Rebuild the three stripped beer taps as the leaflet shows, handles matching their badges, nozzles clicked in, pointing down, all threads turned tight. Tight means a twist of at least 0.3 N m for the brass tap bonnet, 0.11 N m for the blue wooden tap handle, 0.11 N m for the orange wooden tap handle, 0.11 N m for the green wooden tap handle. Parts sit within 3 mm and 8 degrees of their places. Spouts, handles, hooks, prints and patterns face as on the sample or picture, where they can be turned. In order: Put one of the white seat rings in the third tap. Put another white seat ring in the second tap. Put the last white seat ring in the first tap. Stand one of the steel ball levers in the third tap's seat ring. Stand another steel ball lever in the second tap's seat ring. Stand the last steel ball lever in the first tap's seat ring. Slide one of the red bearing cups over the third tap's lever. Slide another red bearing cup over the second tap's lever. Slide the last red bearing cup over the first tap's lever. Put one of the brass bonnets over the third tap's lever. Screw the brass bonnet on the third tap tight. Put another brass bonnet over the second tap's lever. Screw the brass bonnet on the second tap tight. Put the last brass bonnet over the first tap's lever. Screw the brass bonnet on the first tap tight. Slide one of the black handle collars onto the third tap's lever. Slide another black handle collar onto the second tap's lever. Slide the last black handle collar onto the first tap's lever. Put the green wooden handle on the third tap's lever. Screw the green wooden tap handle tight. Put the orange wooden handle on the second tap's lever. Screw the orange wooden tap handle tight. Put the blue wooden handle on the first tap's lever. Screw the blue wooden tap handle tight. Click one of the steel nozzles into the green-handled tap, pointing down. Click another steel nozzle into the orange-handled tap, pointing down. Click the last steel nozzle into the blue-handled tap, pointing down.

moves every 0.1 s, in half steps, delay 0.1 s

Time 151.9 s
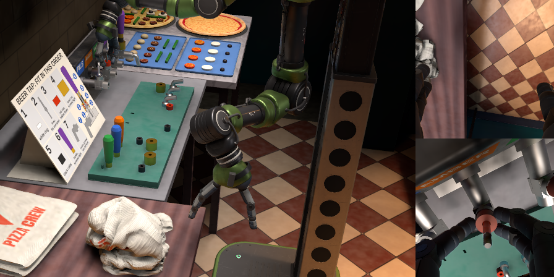C530 R421714756499600503548498588023t500480646i512520647m488519646e512650743 L521721545488598485599510487126t500575645i512426647m488426647e564674623

hold
hold
Ri500502500
Rm500501500
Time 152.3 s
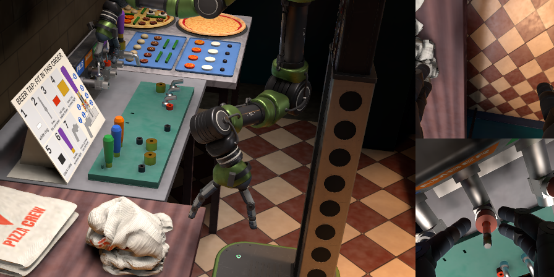C530 R421714756499600503548498588035t500473646i512526647m488525647e512650743 L521721545488598485599510487126t500575645i512426647m488426647e564674623

hold
R502496499
R504490499
R506478498
R517464494500508500500
R535450486500518500500
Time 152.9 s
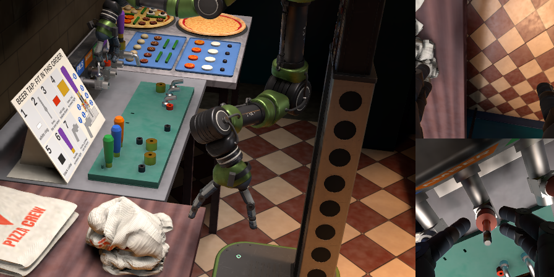C530 R422712756499600503548498588035t500473646i512526647m488525647e513651743 L521721545488598485599510487126t500575645i512426647m488426647e564674623

R560448476500530500500
R579454470500538500500
R590468466500544500500
R591482464498546501500
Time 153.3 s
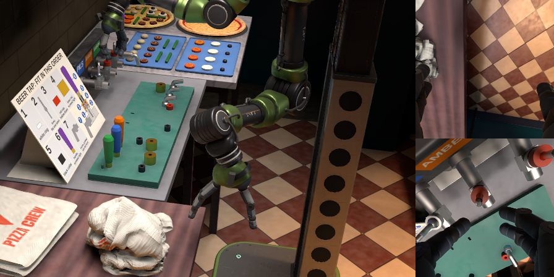C530 R431704753499600503563498578035t500473646i512526647m488525647e527661738 L521721545488598485599510487126t500575645i512426647m488426647e564674623

R591494464497546499500
R591504464497546499500
R591512464497546499500
R591520464498546501500
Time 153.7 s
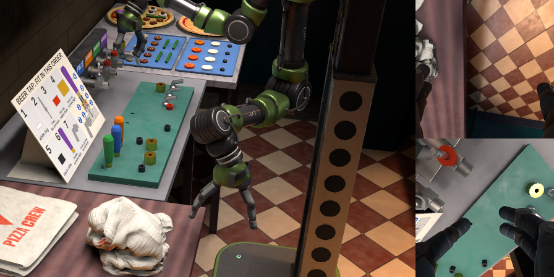C530 R447703746500600502582499558035t500473646i512526647m488525647e544670731 L521721545488598485599510487126t500575645i512426647m488426647e564674623

R591528464500546500500
R591538464500546500500
R592552466500546500500
R590568466498546501500
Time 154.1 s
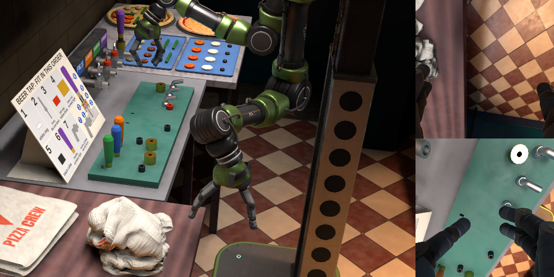C530 R463708740500600501594499533035t500473646i512526647m488525647e563674725 L521721544488598485599510487126t500575645i512426647m488426647e564674623

R582584469498542501500
R571598473498536501500
R555598480500526500500
R535592486500518500500
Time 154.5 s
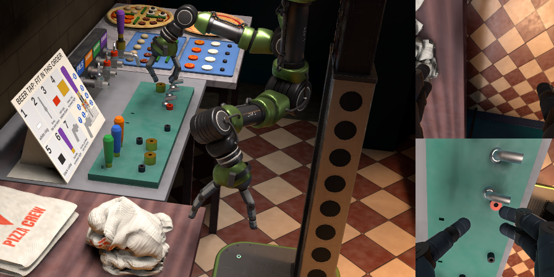C530 R476723735500600500600500509035t500473646i512526647m488526647e580674722 L521721544488598485599510487126t500575645i512426647m488426647e564674622

R519572494
R510552497
R504530499
R502516499
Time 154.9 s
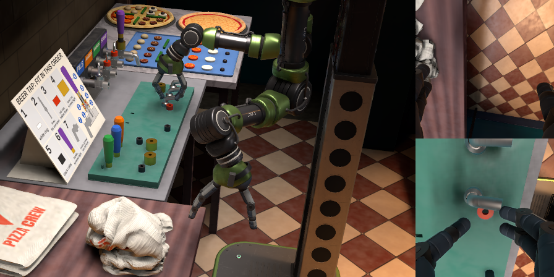C530 R480735733500600500600500503036t500473646i512527647m488526647e582674722 L521721544488598485599510487126t500575645i512426647m488426647e564674622

hold
Ri500498500
Ri500497500
hold
R501504502i500496499
R499514503
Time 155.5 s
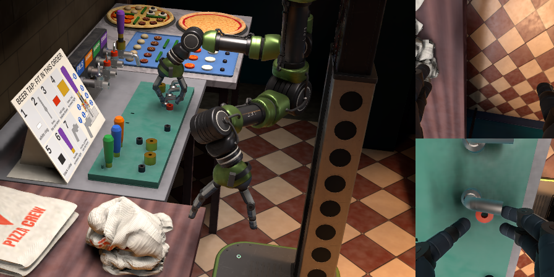C530 R480736733500600500600500503036t500473646i512528647m488526647e582674722 L521721544488598485599510487126t500575645i512426647m488426647e564674622

R499524503
R498528501i500495499
R500526500
R502518499i500499500
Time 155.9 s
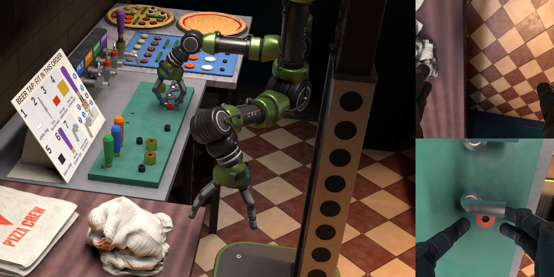C530 R479740733500600500600500503034t500473646i512524646m488526647e581674722 L521721544488598485599510487126t500575645i512426647m488426647e564674622

R503512501i500502501
hold
hold
Ri500501500
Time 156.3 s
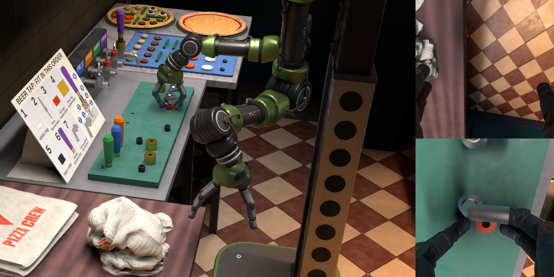C530 R479742733500600500600500503035t500473646i512526647m488526647e581674722 L521721545488598485599510487126t500575645i512426647m488426647e564674622

R502498499
hold
Rt500505500i500495500m500495500
hold
Rt500505500i500495500
Rt500505500i500495500m500495500
Rt500505500i500495500m500495500
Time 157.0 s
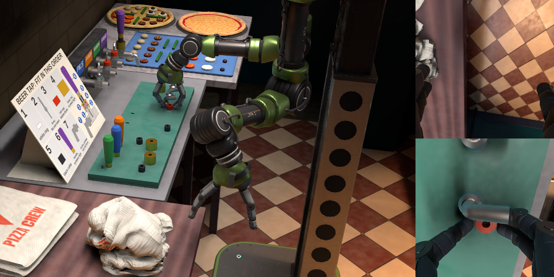C530 R479742733500600500600500503026t500478646i512521647m488521647e581674722 L521721544488598485599510487126t500575645i512426647m488426647e564674622

Rt500505500i500495500m500495500
Rt500505500i500495500m500495500
Rt500501500i500499500m500499500
Rt500504498i500496498m500498499
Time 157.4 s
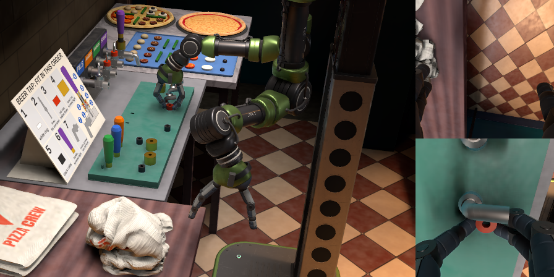C530 R479742733500600500600500503018t500482646i512518647m488517647e581674722 L521721544488598485599510487126t500575645i512426647m488426647e564674622

Rt500506497i500495498m500496498
hold
Rt500506498i500494498
Rm500496499
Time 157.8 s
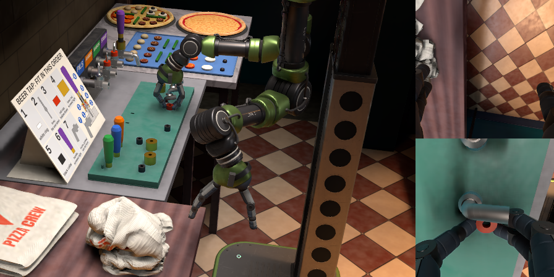C530 R479742733500600500600500503017t500483645i512517647m488517646e581674722 L521721545488598485599510487126t500575645i512426647m488426647e564674622

hold
R500496494
R499492484
R494480468500498500500
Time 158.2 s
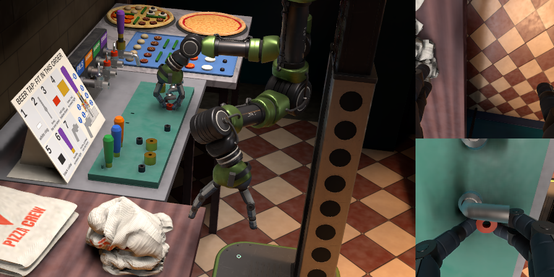C530 R479742732500600500600500503017t500483645i512517647m488517646e581674722 L521721545488598485599510487126t500575645i512426647m488426647e564674622

R483466453500490500500
R469454449500480500500
R455444458500468500500
R444440472500458500500
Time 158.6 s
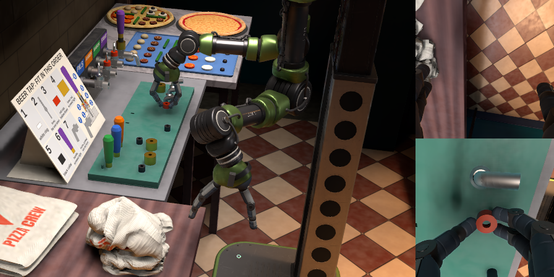C530 R474735725500600501599500513017t500483645i512517647m488517646e578674723 L521721544488598485599510487126t500575645i512426647m488426647e564674622

R440440484498454501500
R439442493498452501500
R437442500498452501500
R432440503500452500500
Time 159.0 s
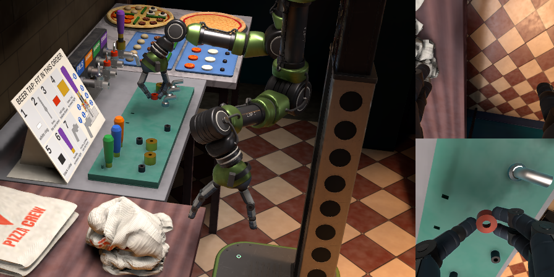C530 R464725722500600500592500540017t500483645i512517647m488517646e566674724 L521721544488598485599510487126t500575645i512426647m488426647e564674622

R425438508500452500500
R418434512499454498500
R407428518499456498500
R398424523500462500500
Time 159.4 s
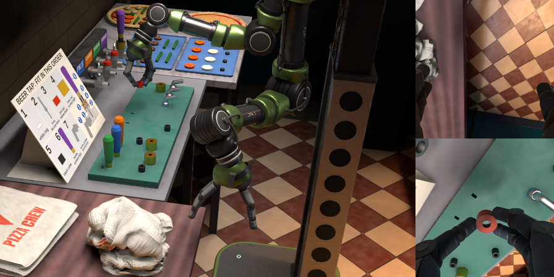C530 R449714724501600500577499564017t500483645i512517647m488517646e548671726 L521721544488598485599510487126t500575645i512426647m488426647e564674623

R393422527500470500500
R394426529500482500500
R396432530
R405446531
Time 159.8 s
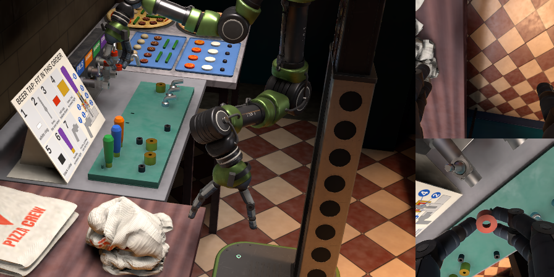C530 R430702729501600501567499574017t500483645i512517647m488517646e526662730 L521721545488598485599510487126t500575645i512426647m488426647e564674623

R420464526501502502500
R442482521501504502500
R464500512
R484508507
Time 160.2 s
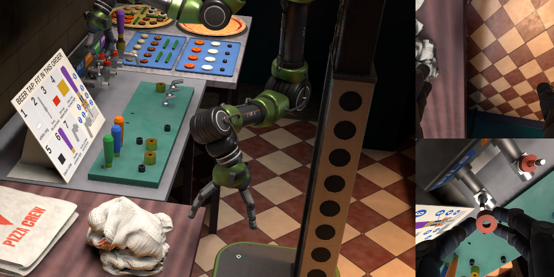C530 R418698733501600501568499573017t500483645i512517647m488517646e515654732 L521721545488598485599510487126t500575645i512426647m488426647e564674623

hold
hold
hold
R502508499
R502520499499500498500
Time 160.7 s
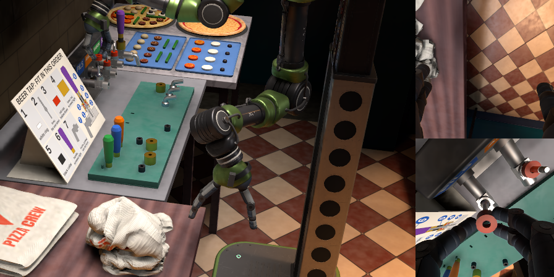C530 R418699733500600501569499573017t500483645i512517647m488517646e514654732 L521721545488598485599510487126t500575645i512426647m488426647e564674623

R502532499
R502538499
R502540499
R504542499
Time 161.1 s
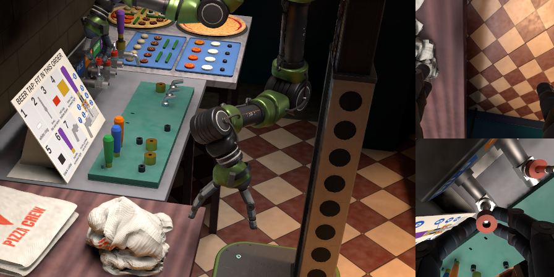C530 R417704733501600501568499573017t500483645i512517647m488517646e514654732 L521721545488598485599510487126t500575645i512426647m488426647e564674623

R504536499
R504534501
R503526501
R503522501
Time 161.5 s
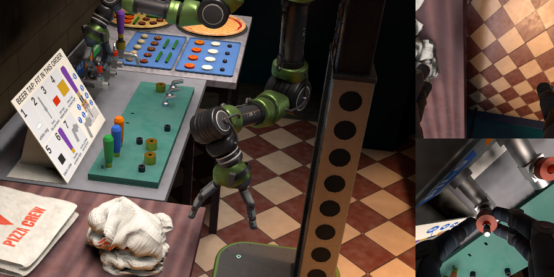C530 R418711733501600501568499573017t500483645i512517647m488517646e515654732 L521721544488598485599510487126t500575645i512426647m488426647e564674623

R501514502
R502508499
hold
R502500499
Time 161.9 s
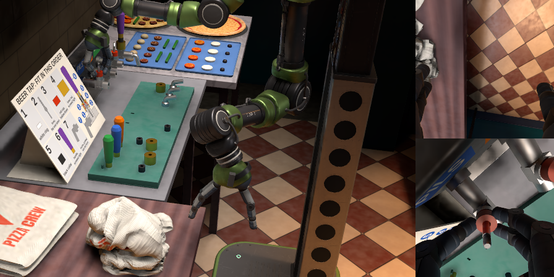C530 R418714733501600501568499573017t500483645i512517647m488517646e514654732 L521721545488598485599510487126t500575645i512426647m488426647e564674623

hold
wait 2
Rt500503499i500497499m500498499
R503498501t500501500i500499500m500499500
Rt500498500i500502500m500502500
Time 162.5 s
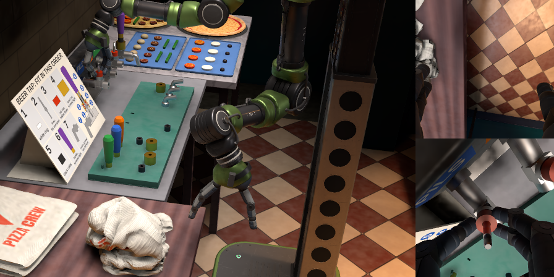C530 R417714733501600501568499573018t500482645i512518647m488517646e514654732 L521721544488598485599510487126t500575645i512426647m488426647e564674623

Rt500497500i500503500m500503500
Rt500496500i500504500m500504500
Rt500492500i500508500m500508500
Rt500489500i500511500m500511500
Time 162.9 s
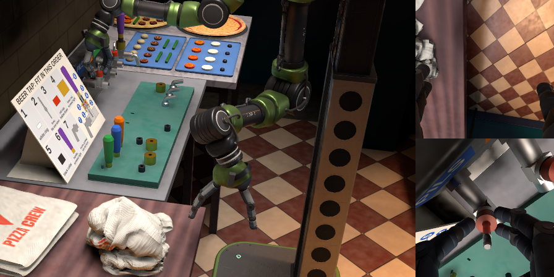C530 R418714733501600501569499573027t500478645i512522647m488521647e515654732 L521721544488598485599510487126t500575645i512426647m488426647e564674623

Ri500509500
hold
hold
hold
hold
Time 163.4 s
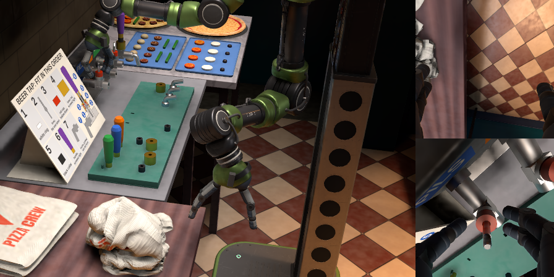C530 R418714733501600501569499573045t500469645i512531647m488530647e515654732 L521721544488598485599510487126t500575645i512426647m488426647e564674623

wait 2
R508492499
R516482499
R528472497
R541464497
R554466505500496500500
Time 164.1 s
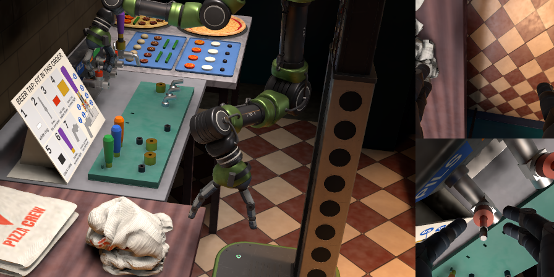C530 R420711733501600501569499573045t500469645i512531647m488530647e518657732 L521721545488598485599510487126t500575645i512426647m488426647e564674623

R571478523500488500500
R586498545500478500500
R599518564500468500500
R603532576499462498500
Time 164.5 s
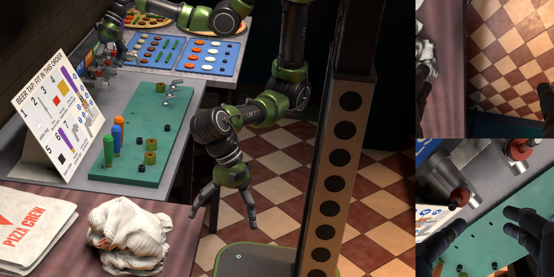C530 R432708737500600501562499578045t500469645i512531647m488530647e529663733 L521722544488598485599510487126t500575645i512426647m488426647e564674623

R602544580499460498500
R599550583499462498500
R598556582498462501500
R594560581498462501500
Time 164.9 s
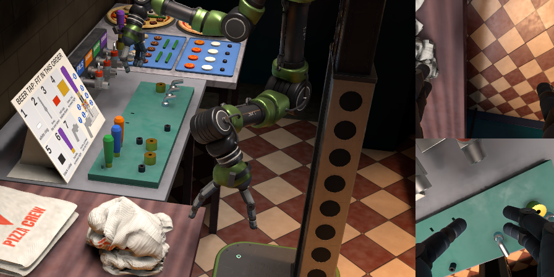C530 R450715751500600501543499590045t500469645i512531647m488530647e539667737 L521721545488598485599510487126t500575645i512426647m488426647e564674623

R591564578498462501500
R580564571500466500500
R565560559500472500500
R545552542502480499500
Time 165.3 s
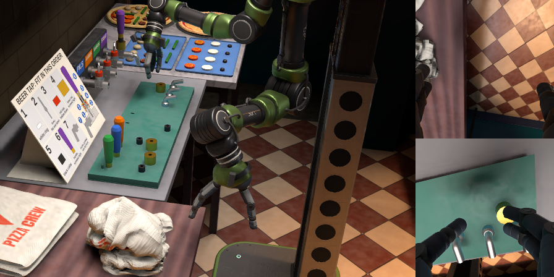C530 R465726764499600500522500598045t500469645i512531647m488530647e544668739 L521721545488598485599510487126t500575645i512426647m488426647e564674623

R529540524502488499500
R514526512
hold
R503504501
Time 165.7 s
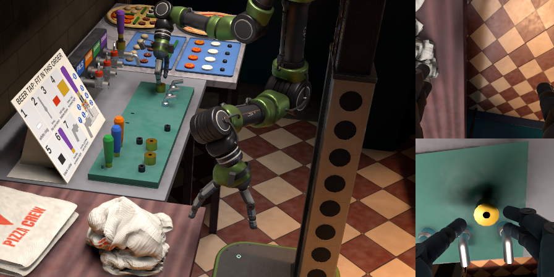C530 R469733769500600500515500599045t500469645i512531647m488530647e545669740 L521721545488598485599510487126t500575645i512426647m488426647e564674623

R502498499500500500500
R502498499
hold
R500506500
R500516500
R500528500
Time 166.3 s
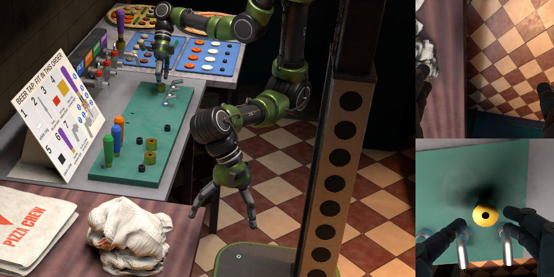C530 R469734769500600500515500599045t500469645i512531647m488530647e545668741 L521721545488598485599510487126t500575645i512426647m488426647e564674623

R502534499
R502532499
R503524501
R503514501
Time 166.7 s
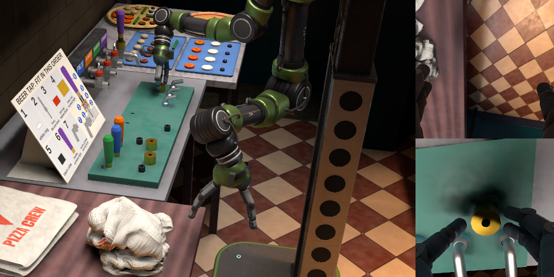C530 R469740769500600500515500599045t500469645i512531647m488530647e544668741 L521721545488598485599510487126t500575645i512426647m488426647e564674623

hold
hold
hold
Rt500504500i500495500m500496500
Rt500505500i500494500m500495500
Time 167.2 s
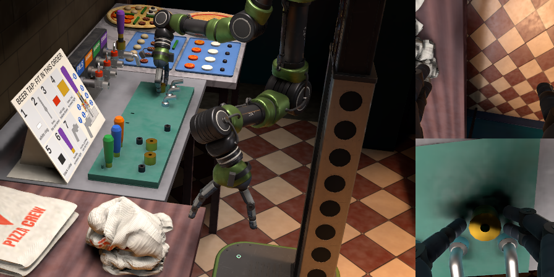C530 R469741769500600500515500599045t500469645i512531647m488530647e544668741 L521721545488598485599510487126t500575645i512426647m488426647e564674623

hold
Rt500505500i500494500m500495500
Rt500505500i500494500m500495500
Rt500502500i500494500m500495500
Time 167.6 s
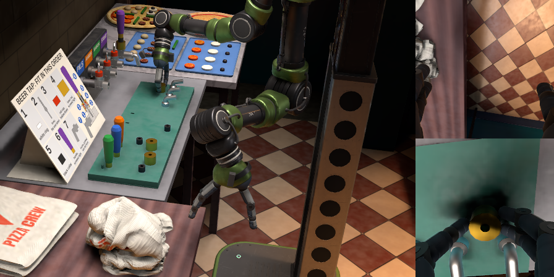C530 R469741769500600500515500599033t500474645i512524647m488525647e544668741 L521721545488598485599510487126t500575645i512426647m488426647e564674623

Rt500499500i500499500m500495500
Rt500504499i500496499m500498500
Rt500510497i500493497m500495498
Rt500515495i500490496m500493497
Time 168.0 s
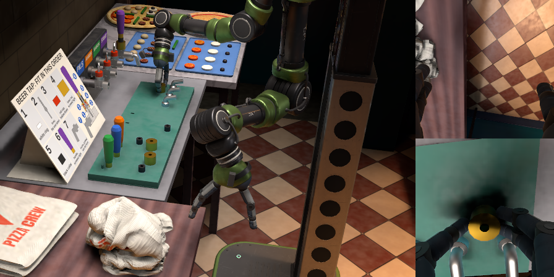C530 R469741769500600500515500599031t500474646i512522647m488522647e544668741 L521721545488598485599510487126t500575645i512426647m488426647e564674623

R502496499t500515495m500492497
R502486499i500489497m500491497
R500468500t500512497
R492438502
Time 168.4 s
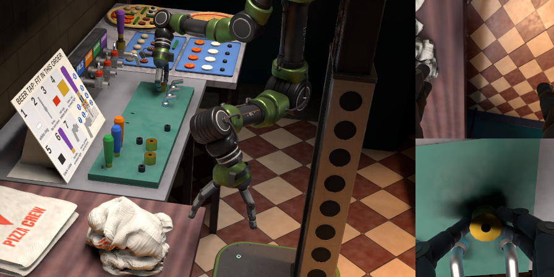C530 R469740769500600500515500599029t500476645i512523647m488522646e544668741 L521721545488598485599510487126t500575645i512426647m488426647e564674623

R482410504500502500500
R465390507500506500500
R449384512500510500500
R430386519502512499500
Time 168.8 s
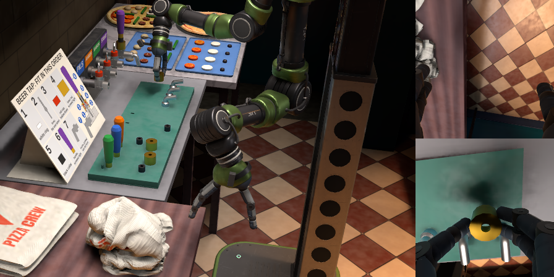C530 R465725770500600500517500599029t500476645i512522647m488522646e541667742 L521721545488598485599510487126t500575645i512426647m488426647e564674623

R417396523502514499500
R403406525502516499500
R395418526502518499500
R391428527502518499500
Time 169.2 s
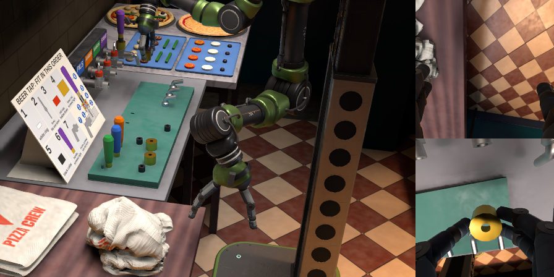C530 R450708774500600501525499597029t500476645i512522647m488522646e528659748 L521721545488598485599510487126t500575645i512426647m488426647e564674623

R389438528502518499500
R399454527503518501500
R414468522503516501500
R440484515
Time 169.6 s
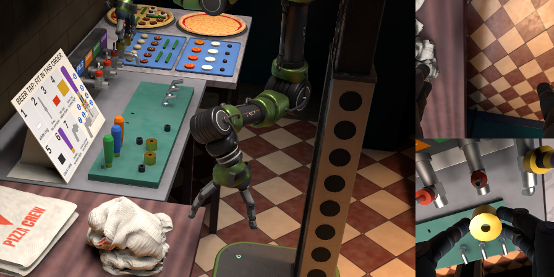C530 R432698779502600502536497593029t500476645i512522647m488522646e512646754 L521721545488598485599510487126t500575645i512426647m488426647e564674623

R463494510501506502500
R483498506501504502500
hold
hold
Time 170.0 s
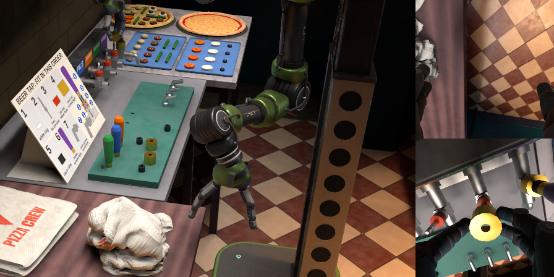C530 R425698780501600502539497592029t500476645i512522647m488522646e508641756 L521721545488598485599510487126t500575645i512426647m488426647e564674623

hold
R504510499
R503522497499500503500
R503534497
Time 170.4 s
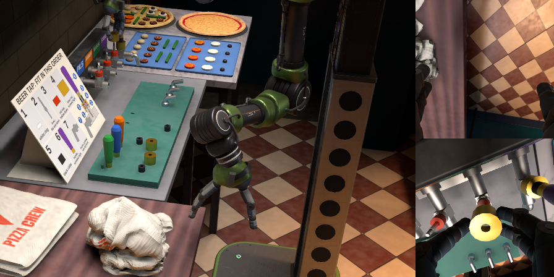C530 R425699780501600503540497592029t500476645i512522647m488522646e509641756 L521721545488598485599510487126t500575645i512426647m488426647e564674623

R504540499
R504542499
R504542499
R502538499
